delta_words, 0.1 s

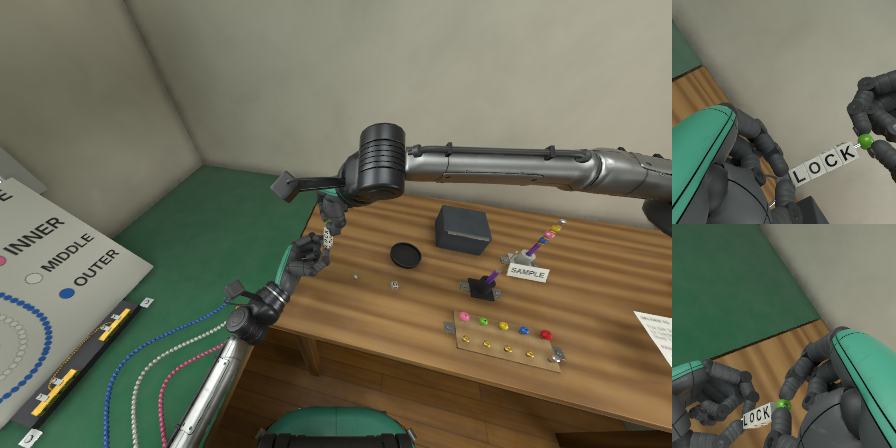R -15 321 305, -7 100 -1, -34 -2 94, 1, tips 18 34 106, 19 56 109, 7 44 67, -10 41 59, -21 40 54. L -12 389 304, 95 -19 25, 26 0 -97, 0, tips 18 -37 106, 19 -56 109, 7 -44 67, -10 -42 60, -22 -41 54. Base. Head 0 38. Camera 1280, 0 72 69, 100 0 0

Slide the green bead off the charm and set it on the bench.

R right 1 up 5 close 1t500504498i501495497m500500498r500500499l500501499 L right 0t501497499i500503498m500500500r500500500l500500500
